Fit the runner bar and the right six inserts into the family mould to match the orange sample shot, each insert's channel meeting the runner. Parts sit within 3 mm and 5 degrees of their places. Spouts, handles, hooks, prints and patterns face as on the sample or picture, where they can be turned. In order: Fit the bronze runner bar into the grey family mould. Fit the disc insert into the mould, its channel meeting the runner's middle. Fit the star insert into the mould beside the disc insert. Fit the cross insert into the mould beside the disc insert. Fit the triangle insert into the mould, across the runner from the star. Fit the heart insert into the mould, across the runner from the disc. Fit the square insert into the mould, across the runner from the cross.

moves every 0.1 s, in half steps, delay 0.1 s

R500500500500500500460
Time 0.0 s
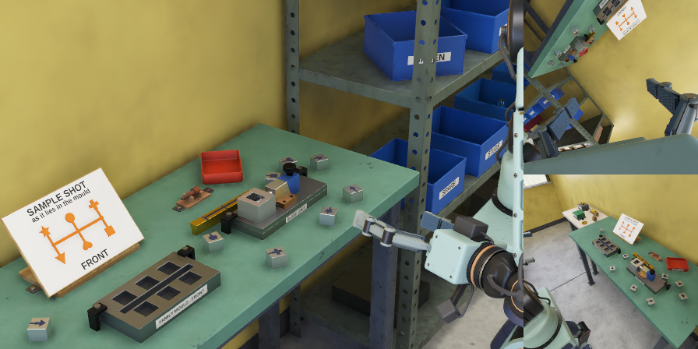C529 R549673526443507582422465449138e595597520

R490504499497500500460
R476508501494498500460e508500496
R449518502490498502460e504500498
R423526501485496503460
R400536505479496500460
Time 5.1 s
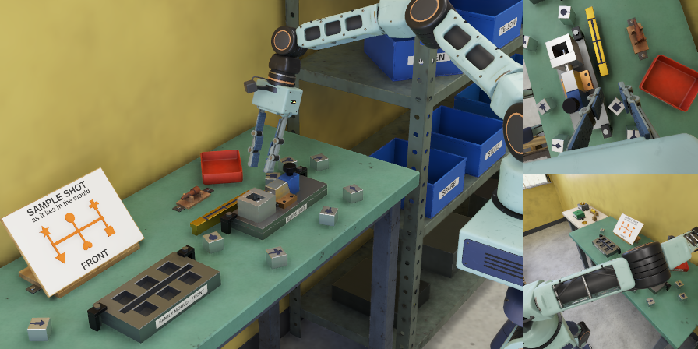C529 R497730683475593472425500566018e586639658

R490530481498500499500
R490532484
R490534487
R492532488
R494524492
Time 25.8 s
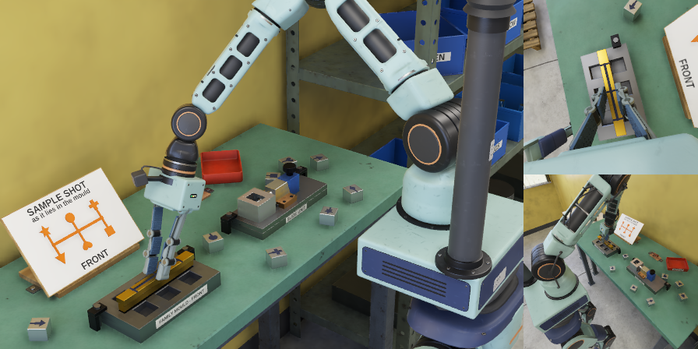C529 R448730581475591467422501562021e527607625

R500506500
R503508500
R501510498
R501512498
R500510497
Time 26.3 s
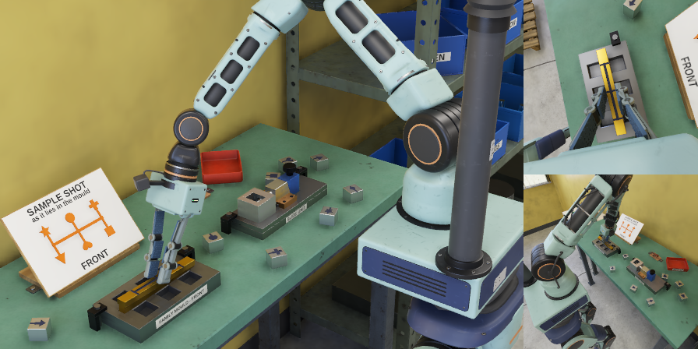C529 R448733581474591467422500562021e526609625

R501508498
hold
R500506500
hold
hold
R501502498
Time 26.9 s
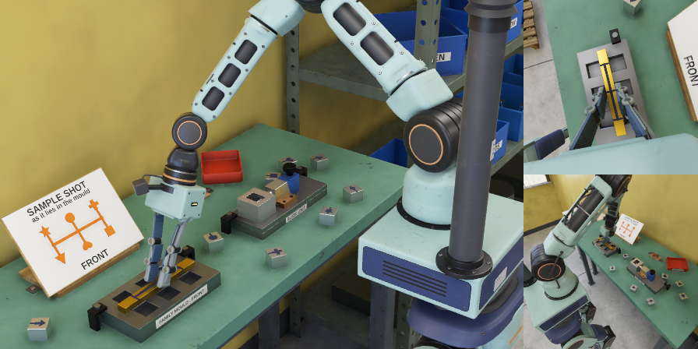C529 R448734581475591467422500562021e525609625

R501502498500500500521
hold
hold
hold
hold
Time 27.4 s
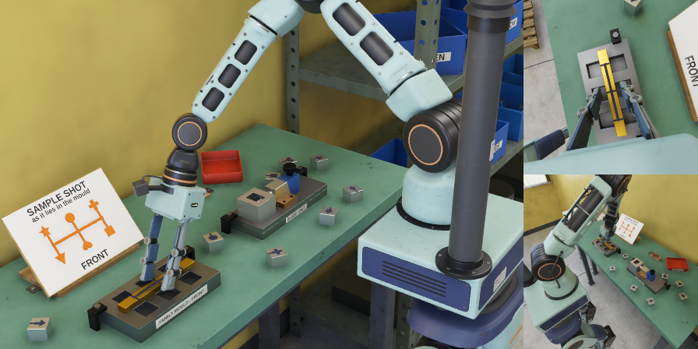C529 R448735580475591468422500562042e525609625

hold
R500488500
R502474504500498500500
R510462519508486494500e519486505
R520460538517472489508e514484499
R529470556526458485500e506484490
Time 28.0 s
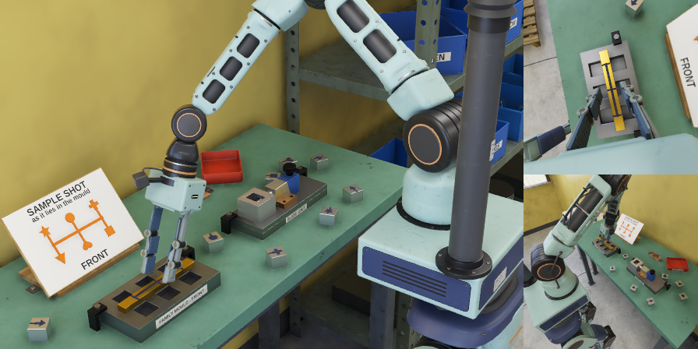C529 R450728583480593470417500556042e528606625

R537486565531450484500
R538496566536446486500
R538498563539446488500
R542500562542446493500
R544502560541446498500
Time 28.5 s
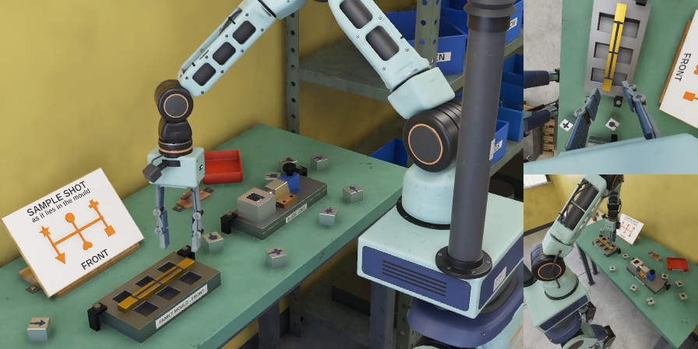C529 R460725600500600497401500512050e528600618

R544502563540446502500
R545504564537448505500
R542506559533456507500
R537512555528462508500
R522514536516474506500
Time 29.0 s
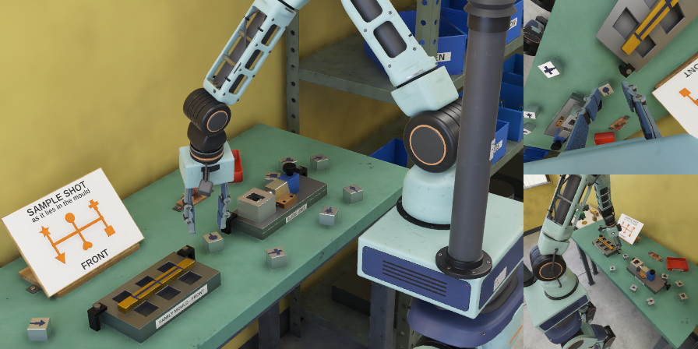C529 R472727619487594531407500462050e533591608

R509514521509486502500
R504510508504494501500
hold
R500500500
hold
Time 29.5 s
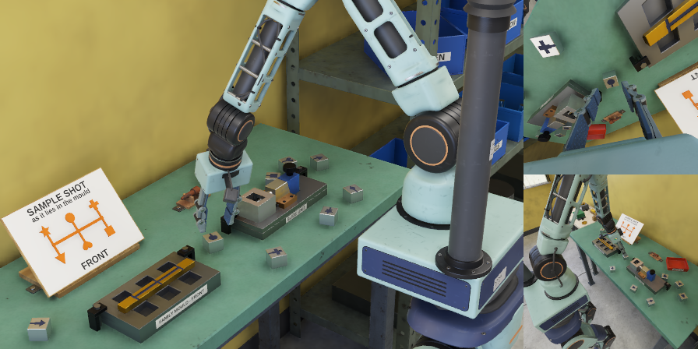C529 R474729622483593534410500456050e533591607

R500502500
hold
hold
hold
R498506499500498500500
R497514500500496500500
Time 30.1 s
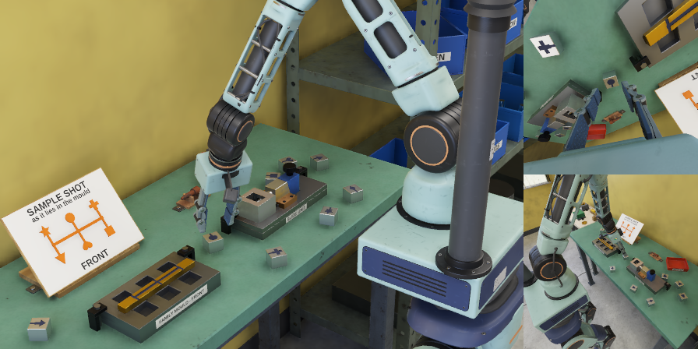C529 R473730621483593533411500455050e532591607

R496524502500496500500e486518514
R493532505500496500500
R494532508
R494526508
R498518506
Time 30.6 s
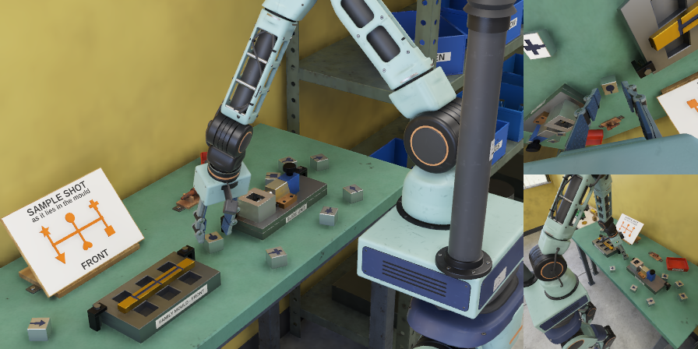C529 R472737623483593533412500453050e527596611

R499510504
R499504502
hold
hold
R500500500500500500472
hold
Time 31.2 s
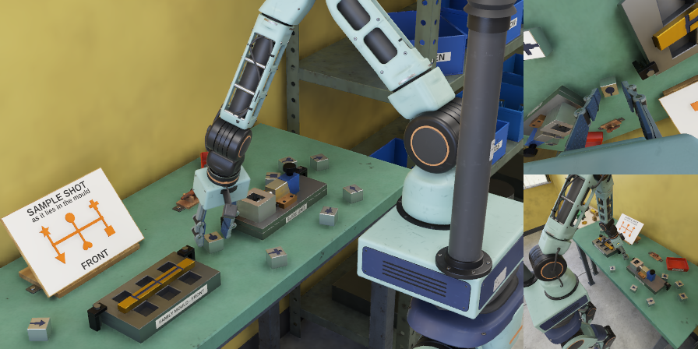C529 R472739623483593533412500453048e526597611

hold
hold
hold
hold
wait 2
R500490500
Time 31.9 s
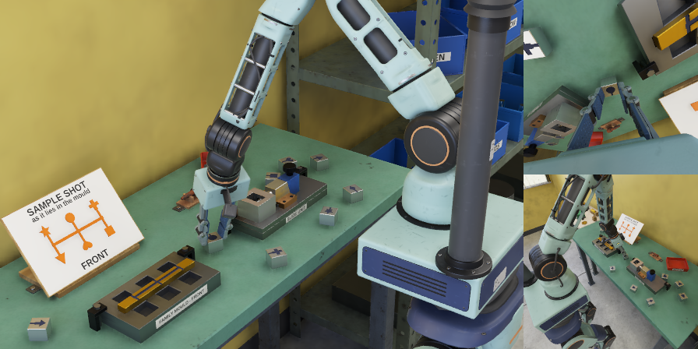C529 R472739623483593533412500453033e526597611

R500476500500504500500
R496460499502522501500
R491448495502542501500
R485446487500556500500
R480450478500564500500
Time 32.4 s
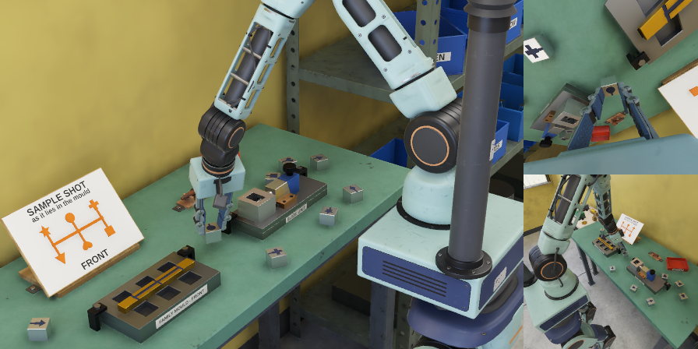C529 R470729623490593536403500474033e529594607

R473460473500566500500
R469470466500566500500
R466482463501568498500
R466492463503568500500
R466498463502566501500
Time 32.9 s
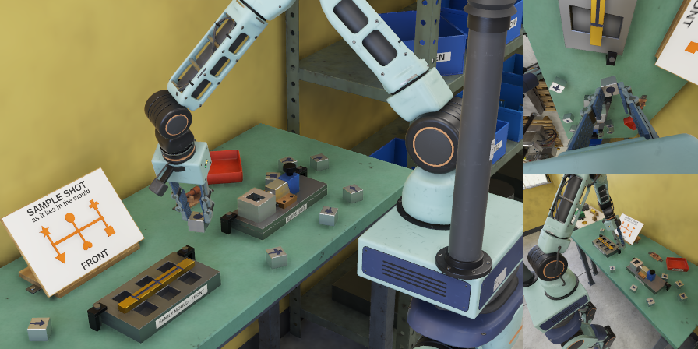C529 R463721614515593534407501537033e517601602

R467498465500568503500e455546494
R467498467502566501500e460546498
R469500469500566500500
R469500466500568500500
R467500467502568501500
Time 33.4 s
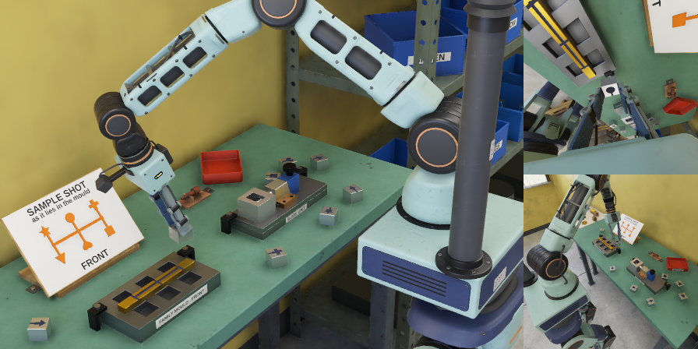C529 R453721603534593516455501589033e506614601

R469500469502566501500
R470500467502566501500
R470500464502566501500
R468500463500568500500
R467504462499568502500
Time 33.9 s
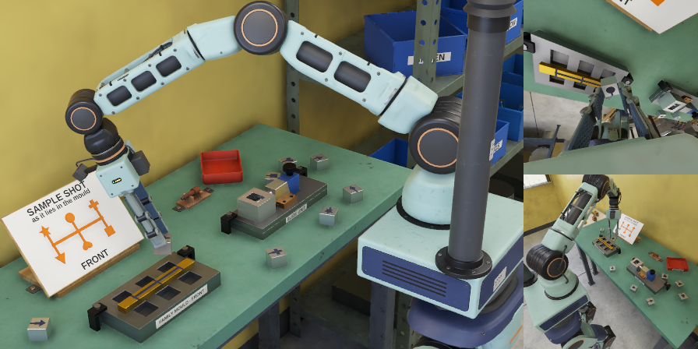C529 R444721593537592493517500598033e500624599

R470510464500564503500
R476518469502558501500
R482526477500548500500
R492526488500530500500
R500520497500512500500
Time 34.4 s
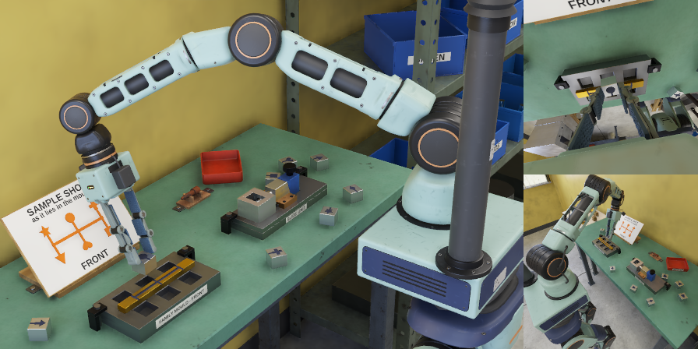C529 R438726586530593477561500579033e499627600

R500510500
R500504500
hold
hold
hold
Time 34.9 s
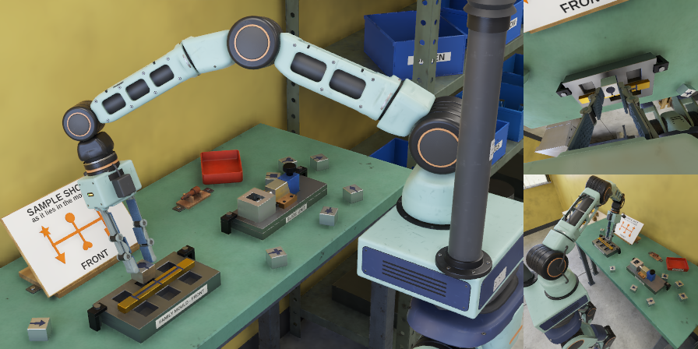C529 R438728586529593477562500578033e498628600

hold
R505500497
R509502495
R508504496
R505506497
R504508498
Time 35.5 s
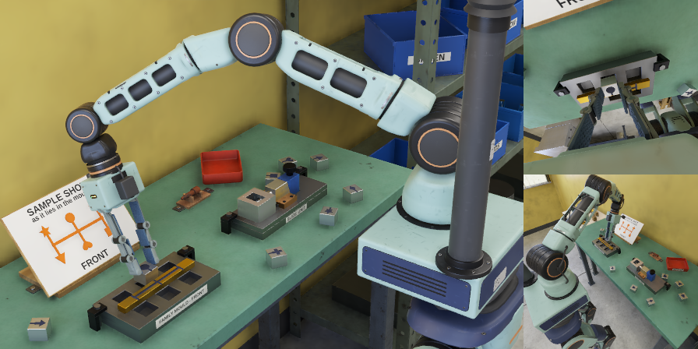C529 R440729585529593477562500578033e499626600

R501508498
R500508500
R500510500
R500510500
R500510500
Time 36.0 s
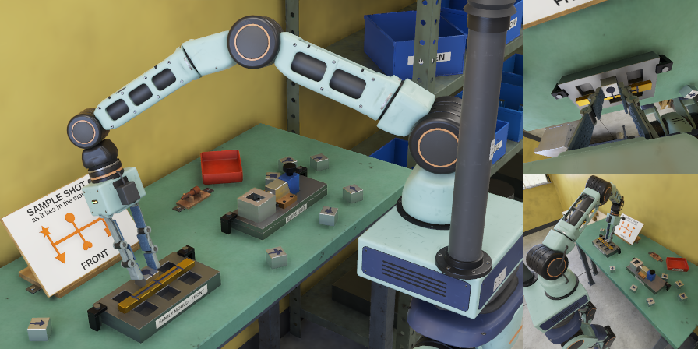C529 R440732585529593477562500578033e498628600

R500508500
R500508500
R500508500
R500506500
R500506500
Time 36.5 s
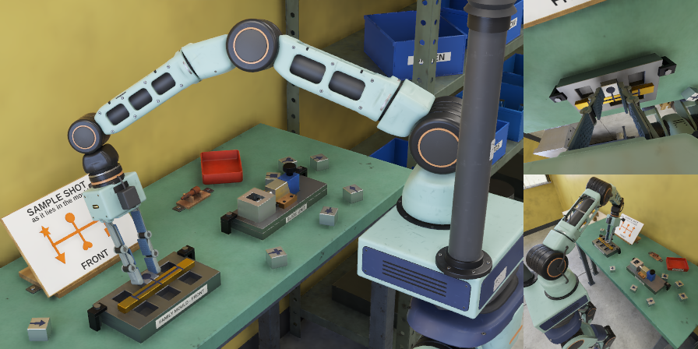C529 R440734585529593477562500578033e498629600

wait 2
R500502500
R501502498500500500517
hold
R500500500
hold
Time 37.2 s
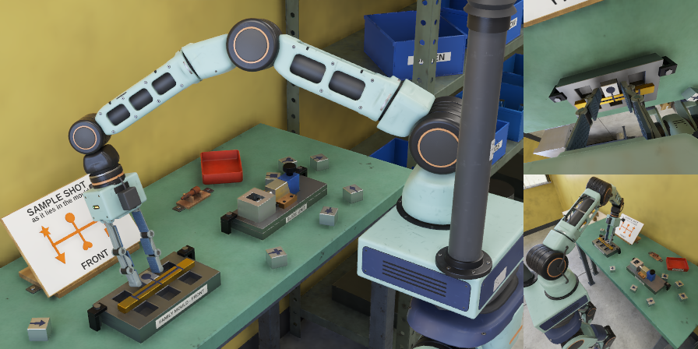C529 R440734585529593477562500578050e498629601

hold
hold
R500488500
R503472503500498500500
R521456515503490503500e525456511
R542448530505478507500
